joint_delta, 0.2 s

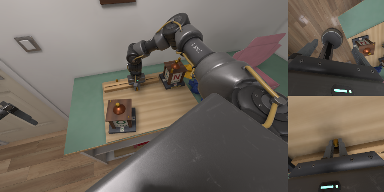R joints 91 30 -127 80 -54 7 -17, 572 -319 29, 0 0 -100, 37 93 0, 17. L joints 135 30 -106 134 -67 33 -137, 375 185 361, -1 0 -100, 46 -89 0, 110. Torso joints 813. Base. Head -36 53. Camera 110 -44 660, 48 -35 -80, -59 -81 0

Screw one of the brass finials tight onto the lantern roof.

R518510503532489495485493 L500500500502500499502500 B500500500
